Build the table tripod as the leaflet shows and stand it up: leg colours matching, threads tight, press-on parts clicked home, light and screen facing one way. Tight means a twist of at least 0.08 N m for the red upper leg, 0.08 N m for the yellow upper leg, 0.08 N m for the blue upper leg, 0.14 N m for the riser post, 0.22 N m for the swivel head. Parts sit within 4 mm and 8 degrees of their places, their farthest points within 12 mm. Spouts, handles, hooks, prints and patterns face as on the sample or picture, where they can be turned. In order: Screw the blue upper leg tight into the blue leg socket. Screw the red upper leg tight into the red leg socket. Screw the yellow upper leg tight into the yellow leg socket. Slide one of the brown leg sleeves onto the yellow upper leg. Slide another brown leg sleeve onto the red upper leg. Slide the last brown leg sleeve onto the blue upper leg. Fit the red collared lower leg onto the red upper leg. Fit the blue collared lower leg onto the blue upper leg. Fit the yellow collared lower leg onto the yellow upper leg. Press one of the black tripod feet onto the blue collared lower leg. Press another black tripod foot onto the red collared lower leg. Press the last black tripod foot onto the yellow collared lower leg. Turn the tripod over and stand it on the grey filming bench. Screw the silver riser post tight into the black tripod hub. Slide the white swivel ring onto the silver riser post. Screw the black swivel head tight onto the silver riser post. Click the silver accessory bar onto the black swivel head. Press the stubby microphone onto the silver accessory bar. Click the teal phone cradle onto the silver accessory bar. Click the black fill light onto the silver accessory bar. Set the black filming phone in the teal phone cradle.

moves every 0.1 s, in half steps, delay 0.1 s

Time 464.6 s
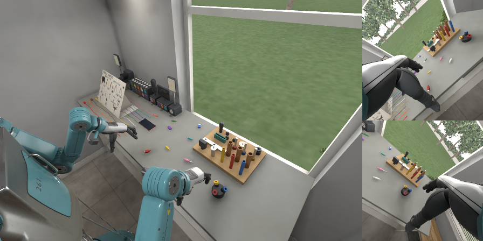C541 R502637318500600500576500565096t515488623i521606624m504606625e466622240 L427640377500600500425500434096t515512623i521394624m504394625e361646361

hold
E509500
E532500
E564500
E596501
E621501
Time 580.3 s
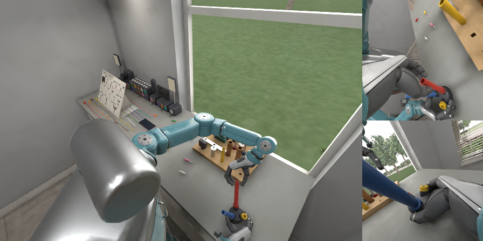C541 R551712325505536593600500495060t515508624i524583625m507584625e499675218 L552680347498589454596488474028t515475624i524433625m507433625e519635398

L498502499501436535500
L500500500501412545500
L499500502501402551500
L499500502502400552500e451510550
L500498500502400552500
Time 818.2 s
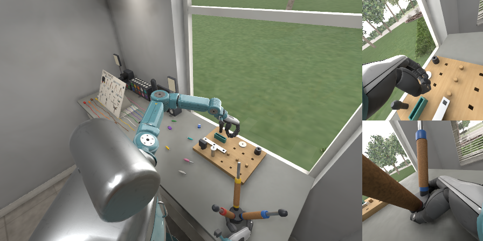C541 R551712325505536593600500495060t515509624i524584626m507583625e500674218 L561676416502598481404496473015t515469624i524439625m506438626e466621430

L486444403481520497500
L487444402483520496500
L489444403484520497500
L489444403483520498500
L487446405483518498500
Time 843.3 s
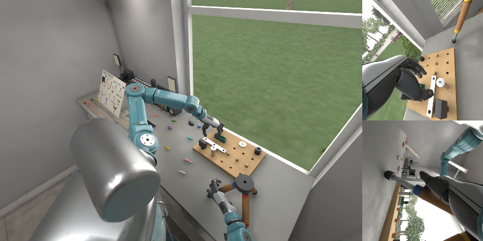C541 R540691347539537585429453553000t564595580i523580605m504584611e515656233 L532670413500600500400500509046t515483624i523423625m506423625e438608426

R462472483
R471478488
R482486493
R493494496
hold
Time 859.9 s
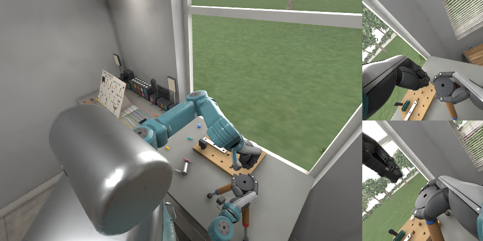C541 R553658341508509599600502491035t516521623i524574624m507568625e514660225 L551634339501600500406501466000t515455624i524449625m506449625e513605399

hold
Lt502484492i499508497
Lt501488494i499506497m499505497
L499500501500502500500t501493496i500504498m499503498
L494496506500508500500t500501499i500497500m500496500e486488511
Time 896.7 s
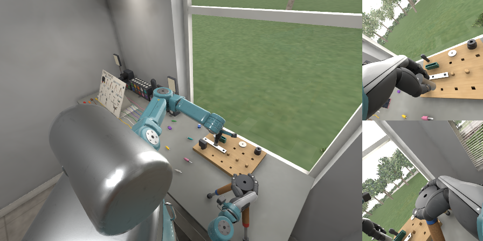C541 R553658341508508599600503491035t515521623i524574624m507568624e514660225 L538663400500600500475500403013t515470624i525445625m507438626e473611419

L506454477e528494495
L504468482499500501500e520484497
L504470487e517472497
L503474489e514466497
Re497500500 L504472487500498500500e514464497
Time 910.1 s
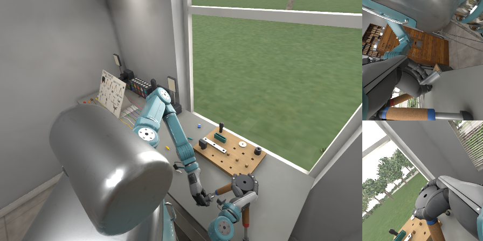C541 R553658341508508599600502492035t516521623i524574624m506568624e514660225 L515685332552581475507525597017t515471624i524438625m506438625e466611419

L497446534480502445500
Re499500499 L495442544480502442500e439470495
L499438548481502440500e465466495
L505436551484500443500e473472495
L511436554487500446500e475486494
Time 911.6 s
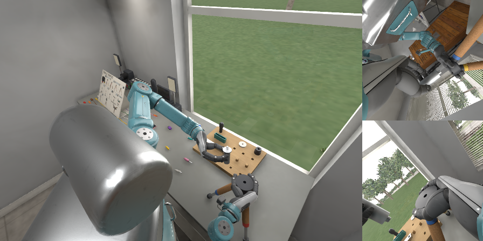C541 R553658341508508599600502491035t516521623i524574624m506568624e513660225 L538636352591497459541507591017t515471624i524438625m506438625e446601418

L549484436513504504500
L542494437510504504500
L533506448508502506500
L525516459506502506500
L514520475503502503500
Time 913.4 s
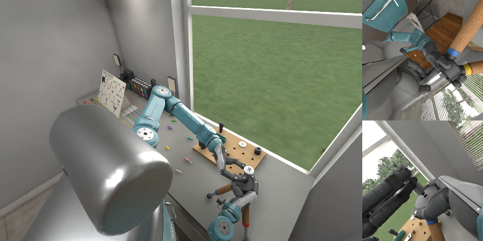C541 R553658341508508599600503491035t516521623i524574624m506568624e514660225 L551640334589507455545500589017t514471624i524438625m506438625e468609419

hold
hold
hold
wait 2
L501502501
L501504501
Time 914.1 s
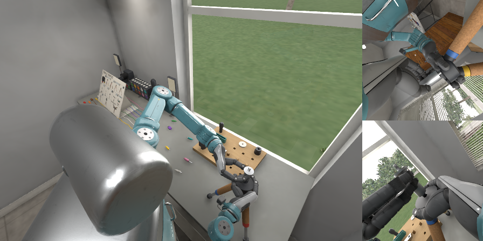C541 R553658341508508599600503491035t516521623i524574624m506568624e514660225 L551641334589508455545501589017t514471624i523439625m507438625e468609419

L500504500
hold
L500502500
hold
hold
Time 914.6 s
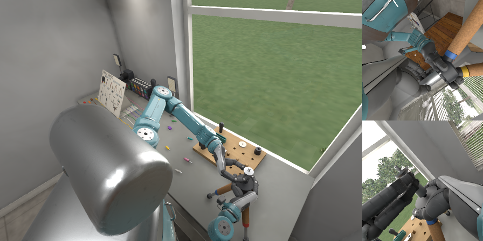C541 R553658341508508599600503491035t516521623i524574624m506568624e514660225 L551642334589508455545501589017t514471624i523438625m507438625e469609419

hold
L500500500
hold
L500502500
L500502500500502500500
L501500501499512499500
L503500503500520500500
L504500504500528500500
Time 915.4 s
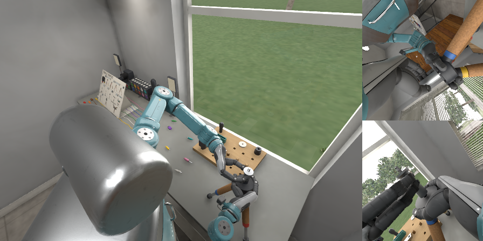C541 R553658341508508599600503491035t516521623i524574624m506568624e514660225 L551643334587507452548501588017t514471624i523439625m507438625e470610419

L504500504500534500500
L506500506501536499500
L506500506501536499500
L506500503500536500500e550504488
L506500503501536501500
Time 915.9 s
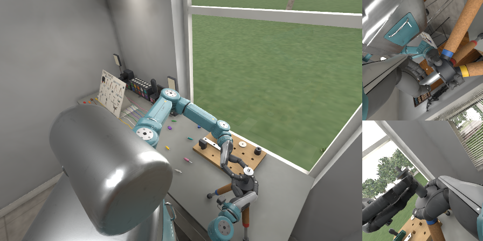C541 R553658341508508599600503491035t516521623i524574624m506568624e514660225 L551643334566507425575501566017t514471624i523438625m507438625e478612417

L506500503500536500500
L506500503500536500500
L506500503500536500500
L507500502500536500500t502473490i499514495
L507500502500536500500
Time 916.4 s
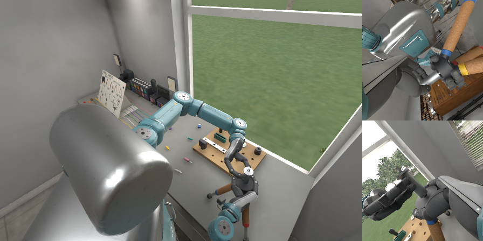C541 R553658341508508599600503491035t516521623i524574624m506568624e513660225 L551643335537508408593501538017t514471624i523439625m507438625e493614412

L507500502500536500500
L507500502500536500500
L506500500500534500500
L506500500500528500500
L504500499500520497500
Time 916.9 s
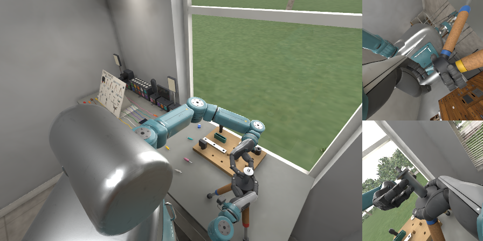C541 R553658341508508599600503491035t516521623i524574624m506568624e513660225 L552642335505508400600502506017t515471624i524439625m507438625e509616402

L501500499500510497500
L500500500500504500500
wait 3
L501498499
hold
L500496500
hold
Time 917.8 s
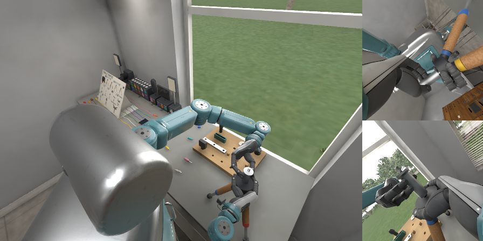C541 R553658341508508599600503491035t516521623i524574624m506568624e513660225 L552642335498508400600501498017t515471624i525439625m507438625e513617398

hold
Lt501479493i497510496m499511495
Lt500493498i499504499m500504498
Lt500501500i500499500m500499500
Lt500501500i501499500m500499500
L500500500t499501500i500498500m500498500
Lt499502500i500498500m500498500
Lt499505500i500494500m500494500
Lt500510500i500489500m500489500
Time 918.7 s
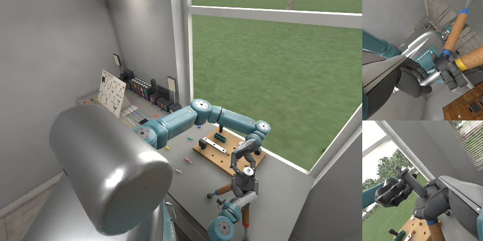C541 R553658341508508599600503491035t516521623i524574624m506568624e514660225 L552642335498507400600501498023t516474624i525436625m507436625e513617398

Lt500512500i500486500m499486500
L500500503i499489500
L500498508
L500494517m500498500
L501490527501498501500e496488507
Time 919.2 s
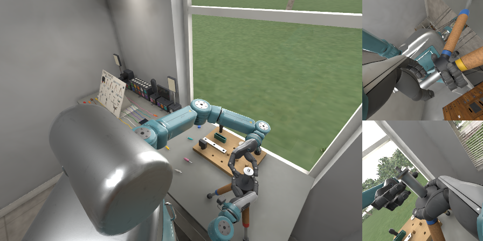C541 R553658341508508599600503491035t516521623i524574624m506568624e514660225 L552642336498508400600501498051t515486624i524420625m506421625e513617398

L501484535501496504500
L502474540503488511500
L504462541503478520500
L504448535505466531500
L504438530507456541500
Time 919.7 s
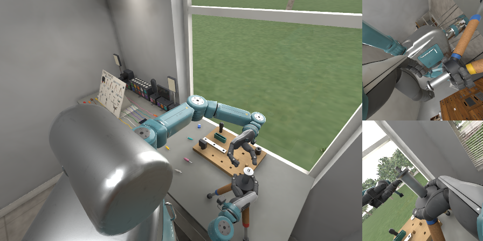C541 R553658341508508599600503491035t516521623i524574624m506568624e513660225 L553636345507510401599509508052t515487624i524420625m506420625e508613403

L507430521505446551500
L508428514502438559500
L510430507496436565500
L511434503491436565500
L514442497484438566500
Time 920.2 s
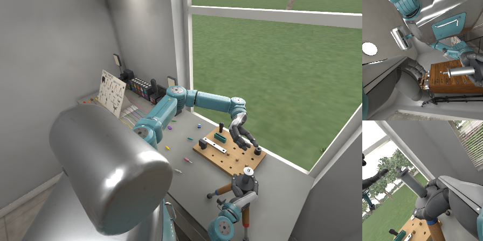C541 R553658341508508599600503491035t516521623i524574624m506568624e513660225 L556618351546527416567552553052t515487624i524420625m506420625e485607416

Rt498517497m500492497 L516452493476440568500
L517464486469442566500
L517472480465444565500
L517484475462446565500
L519496471461448566500
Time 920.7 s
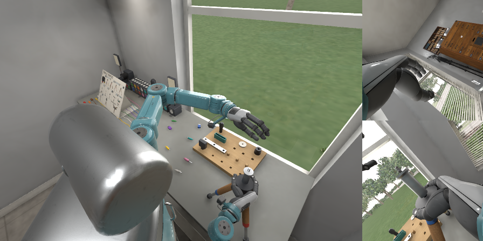C541 R553658341508508599600503491035t515521623i524574624m506568624e513660225 L561607349564546439490584553052t515487624i524420625m506420625e465606420

L516510465458452569500
L515520461459454570500
L512526461462454570500
Re500500500 L508540456468456573500e578476488
L503544458476454573500e595464477
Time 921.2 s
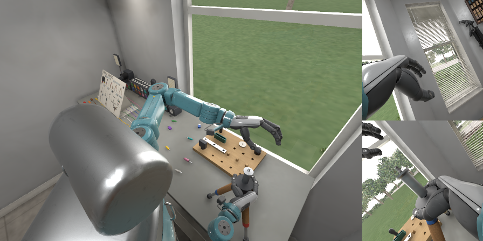C541 R553658341508508599600503491035t515521623i524574624m506568624e514660225 L565611340553564445425566504052t515487624i524420625m506420625e471604419

L498542463488450573500e607446463
L489540469499446574500e617438448
L483532474510444568500e617432431
L476522484523440561500e610422412
L472512494533436554500e599422398
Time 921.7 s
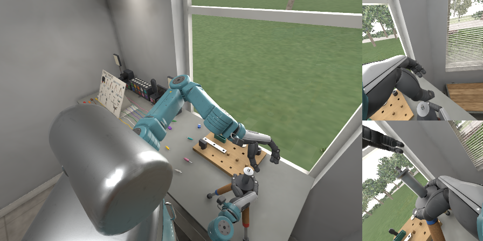C541 R553658341508508599600503491035t515521623i524574624m506568624e514660225 L562622330526586457410506457052t515487624i524420625m506420625e499591408

L470502501536440543500e574422395
L473500504536448534500t500497500i500503500m500503500e545420403
L479500507532458524500t500495500i500502500m500502500e524430418
L484502507524470516500t501486499i500506500m500506499e511448436
L491504506515482510500t500496500i500502500m500502500e505470462
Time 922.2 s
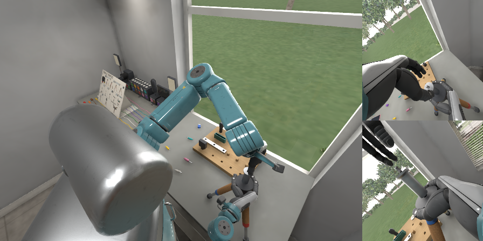C541 R553658341508508599600503491035t515521623i524574624m506568624e514660225 L554624332504600494443497418048t515485624i524422625m506422625e516570383

L497506503507492504500t500502500i500501500m500499500e502484479
Li500498500m500498500
L501502501500500500500i500499500m500499500
hold
hold
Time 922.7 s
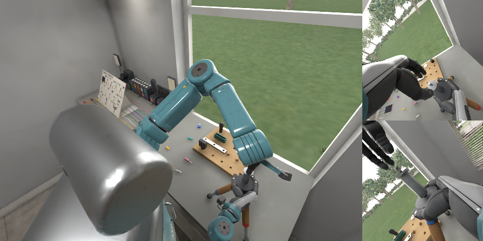C541 R553658341508508599600503491035t515521623i524574624m506568624e514660225 L552625333500600501451501413045t515483624i524423625m506423625e516566377

L500508500499488501500e500490489
L500516500499476501500e499480476
L501528501499470499500e500478469
L501540501499468499500t500497500i500503500m500502500e507490470
L500548503497476500500t500495500i500505500m500505500e516508479
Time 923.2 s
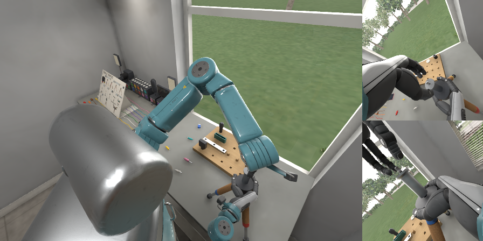C541 R553658341508508599600503491035t515521623i524574624m506568624e514660225 L553630333500600500467500406045t515483624i524423625m506423625e516562373

L500550500499488501500t500492500i500507500m500507500
L500544500500496500500t500488500i500511500m500511500
Rt500517497 L500536500t500495500i500502500m500502500
L500522500t501479494i499511497m500510497
L500510500t500498500i500504500m500503500
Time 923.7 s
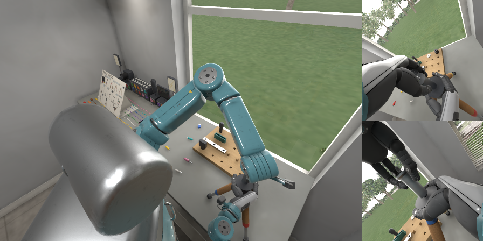C541 R553658341508508599600503491035t515521623i524574624m506568624e514660225 L553641333500600500475500403025t516472624i524433625m506432625e520566370

Lt499504501m500503501
Lt501489497i499503499m500504499
Lt503469487i498513495m499513494
Lt505463482i498516493m499516491
Lt504470486i498514495m499514493
Lt503471488m500514494
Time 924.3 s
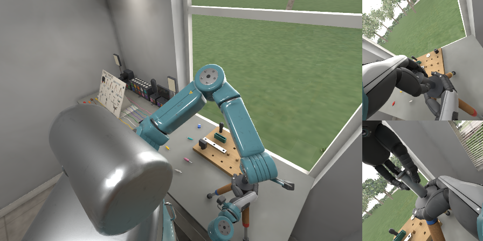C541 R553658341508508599600503491035t516521623i524574624m506568624e514660225 L552642333500600500475500403015t516467623i524437624m506436624e521567370

L501498501500504500500t502475490i498512496m500512495
L501498501500524500500t502478492i498511497m500511496
L500500500500550500500t501482494i499508498m500508497
L499500501500580500500t501484495i499506498m500507498
L499500501499604499500t500487496i499505498m500506498e454504579
L499500501499614499500t500489497i499505499
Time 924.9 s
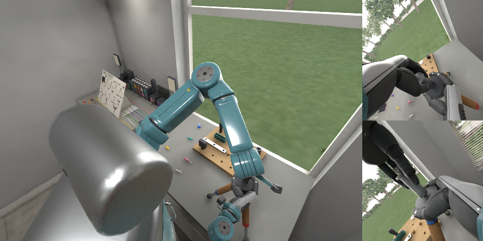C541 R553658341508508599600503491035t516521623i524574624m506568624e514660225 L552642333499600500451500413016t516468624i524437625m506436624e518567376

L499500501500618500500t500490497i499504499m500505498
L499500501500616500500t500488496i499505498e426550605
L499500501500612500500i499505498
L500500500499602499500t500487496i499506498m499506498e437548567
L501500501499590499500t500483495i499508498m499508497
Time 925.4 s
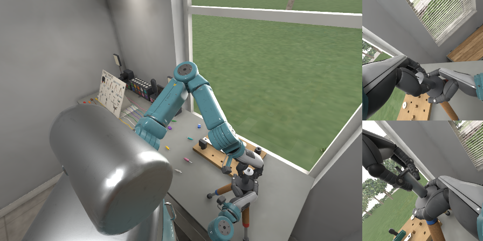C541 R553658341508508599600503491035t516521623i524574624m506568624e514660225 L552642333499600501400499510017t516468624i524437625m507436625e501577402

L501500501500584500500t501481493i499509497m500509496
L501500501500582500500e488548522
L501500501499582499500t500482494m500509497e504552513
L501500501499584499500i498508498e520552503
L500500500501590499500e537552492
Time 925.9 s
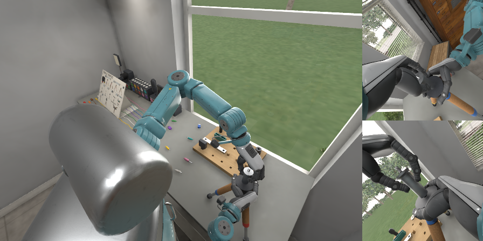C541 R553658341508508599600503491035t516521623i524574624m506568624e514660225 L552642334499600500431500573016t516468624i524437624m507436624e494588410

L500500500501596499500t500484495m500508497
L500500500500606500500t500486496i499507498m500507497
L500500500500614500500t499487496
L501500499500618500500t499488497i499506499m500506498
L501500499500618500500t499489497i499505499m500505498e577498425
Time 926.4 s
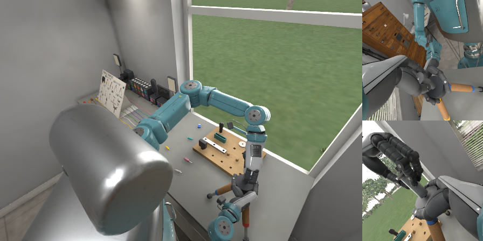C541 R553658341508508599600503491035t516521623i524574624m506568624e514660225 L552642334500600500524500597016t516468624i524437625m506436625e508597403

L500502500500618500500t499490497
L499502499501618499500t499492498i500503499m500504499e559486420
L500502497501618499500t499493498m500503499e549480421
L501502499501618499500t499493498i500502499e538458424
Re503504500 L501502499503618497500t499494498m500502499e522432428
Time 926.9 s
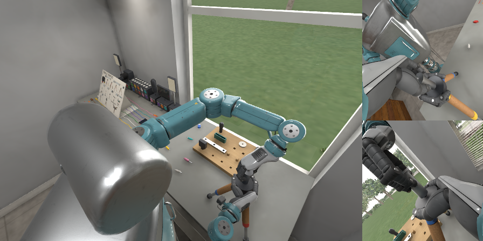C541 R553658341508508599600503491035t516521623i524574624m506568624e513660225 L553642334500600499597501523017t515469624i524437625m506436625e526595382

L500500500503616497500t499493498e511432439
L499500501501598499500t499491498i499503499m500503499e503454460
L499500501501574499500t499487496i499506498m500505498e497466477
L501500501501544499500t499486496
Lm500505498
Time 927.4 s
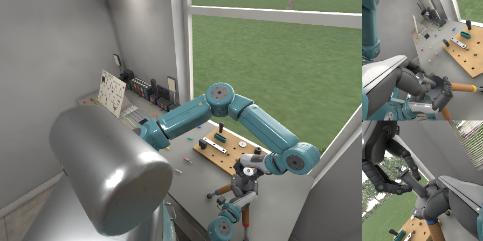C541 R553658341508508599600503491035t516521623i524574624m506567624e513660225 L553642333499600499577500436017t516469624i524437625m506437625e529582369

L500500503500504497500i499506499
Lt499487496
L499500501501500499500i499505499
Lt499489497m500504499
Lt499491498i500503499m500503499
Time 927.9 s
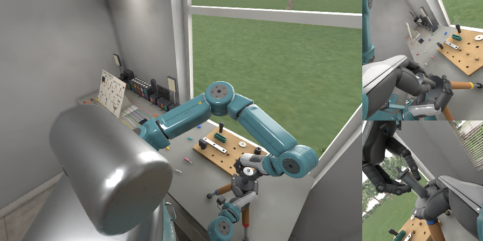C541 R553658341508508599600503491035t516521623i524574624m506568624e513660225 L553642334500600499572500430017t515469624i524437625m507437625e529581369

Lt500496499i500501500m500501500
Lt500500499i500499500m500499500
Lt500501500
Lt500501500i500498500m500498500
Lt500502500i500497500m500497500
Lt500504500i500495500m500495500
Lt500507500i500494500m500495500
Lt500505500
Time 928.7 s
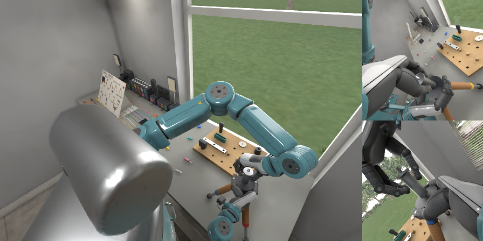C541 R553658341508508599600503491035t516521623i524574624m506568624e513660225 L552642334500600500572500430023t515472624i524434625m507434625e529581369

Lm500498500
hold
hold
L501500501500498500500
L501500501500482500500
L500500500500458500500e499500504
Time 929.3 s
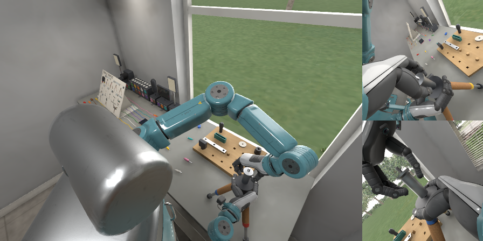C541 R553658341508508599600503491035t516521623i524574624m506568624e513660225 L553642334500600500572500431034t515477624i524429625m507429625e529581369

L500500500499430499500
L499500501499406499500e490504530
L500502503500392500500
L501500501500390500500e478508552
L499500501499390501500
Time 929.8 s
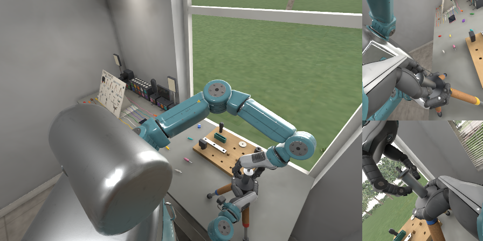C541 R553658341508508599600503491035t516521623i524574624m506568624e513660225 L552642334501600500600499493034t515477624i524429625m507429625e527583375

L499498501499390501500
L499498501500390500500
L499500501500392500500e437516581
L497500500499392499500
L500500500499390499500
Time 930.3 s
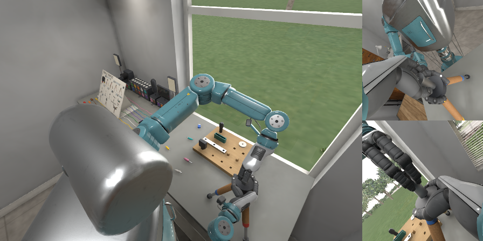C541 R553658341508508599600503491035t516521623i524574624m506568624e514660225 L552642334501600501565499576034t515477624i524429625m507429625e514585394

L499498499499392499500
L499500499499398501500e434482539
L500500497497408500500
Rt498517497 L500498497497420500500
L499498499497426500500
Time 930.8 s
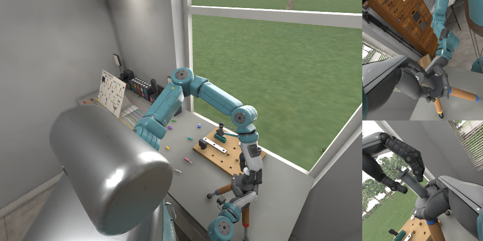C541 R553658341508508599600503491035t516521623i524574624m506568624e514660225 L552642334501600501466499594034t515477624i524429625m507429625e497583407

L500500500499428501500e484476498
L500502500501428501500e501492496
L501502499500426500500e514510497
L503500497499418499500e531520492
L503498500499408499500e550506471
